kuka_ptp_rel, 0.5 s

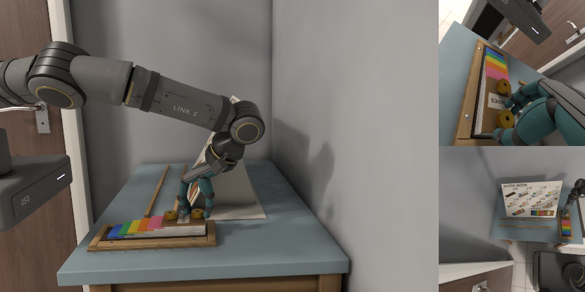R joints 28 79 51 51 -29 97 -137, 504 -14 835, 0 1 -100, -83 56 0, 32, tips 12 17 104, 20 62 105, 5 61 105. Torso joints 559. Base. Camera 534 -649 1101, 3 98 -20, 100 -4 -3

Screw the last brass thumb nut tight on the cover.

PTP_REL {A1 -0.03, A2 0.05, A3 -0.04, A4 -0.14, A5 -0.01, A6 0.06, A7 -0.08}
GRIP(23.2)
SET_thumb({thumb_x 0.2, thumb_y 4.6, thumb_z -0.4})
SET_index({index_x 0.0, index_y -4.9, index_z 0.0})
SET_middle({middle_x 0.0, middle_y -4.9, middle_z 0.0})
